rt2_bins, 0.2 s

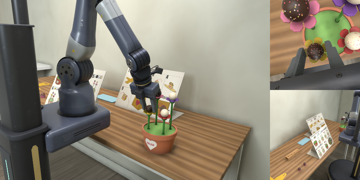R 236 -243 181, 39 1 -92, 2 -100 0, 40. Base. Camera -422 -689 475, 75 60 -27, 63 -78 2

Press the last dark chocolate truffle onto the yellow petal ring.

0 128 128 132 128 128 128 149 128 128 128
